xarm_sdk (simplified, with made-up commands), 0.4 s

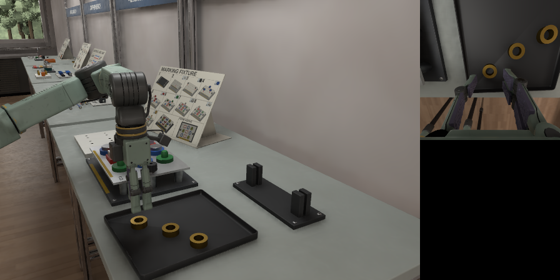R 497 -356 936, 0 0 -100, -18 -98 0, 52. Base. Camera 179 -1015 1305, 59 74 -31, 78 -63 0
arm.set_servo_cartesian([496.9, -355.7, 935.9, 180.0, -0.2, -10.2])
arm.set_gripper_position(369)
base.move(0.0, 0.0, 0.0)

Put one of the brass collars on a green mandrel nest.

arm.set_servo_cartesian([497.3, -355.5, 913.5, 179.9, -0.2, -10.2])
base.move(0.1, -0.2, 0.0)
